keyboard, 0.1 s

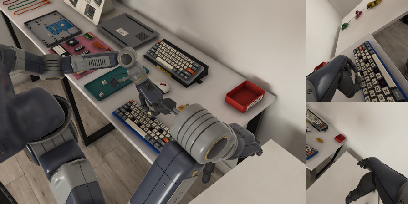R 125 554 364, 0 100 0, 74 0 67, 96, tips 15 -12 123, 21 106 124, 4 106 125, -13 107 122, -28 104 102. L -52 869 802, 0 100 0, -75 -1 66, 4, tips 18 -33 107, 18 -59 108, 7 -45 63, -10 -43 56, -22 -41 51. Base. Camera 920, -4 71 70, 100 5 0

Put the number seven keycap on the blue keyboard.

L> d2 f4 s3 e2 x4
